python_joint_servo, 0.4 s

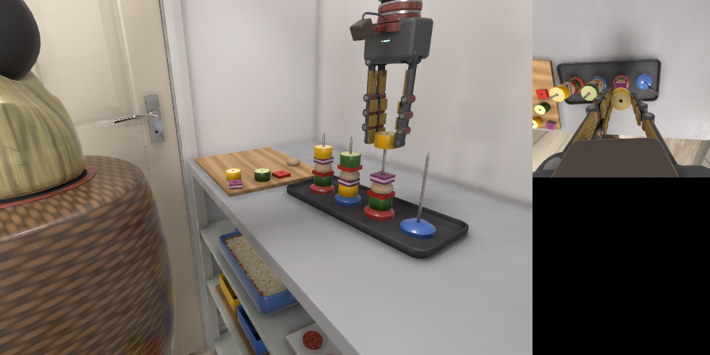R joints 32 15 25 92 0 47 -18, 516 -304 166, 1 0 -100, -25 -97 0, 37. Torso joints 266. Camera -20 -510 279, 69 65 -33, 68 -74 -3
arm.servo_j([0.564, 0.268, 0.437, 1.612, 0.008, 0.817, -0.313])
arm.gripper.move(0.037)
torso.move(0.266)

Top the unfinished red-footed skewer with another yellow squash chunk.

arm.servo_j([0.559, 0.319, 0.479, 1.609, -0.003, 0.725, -0.301])
arm.gripper.move(0.050)
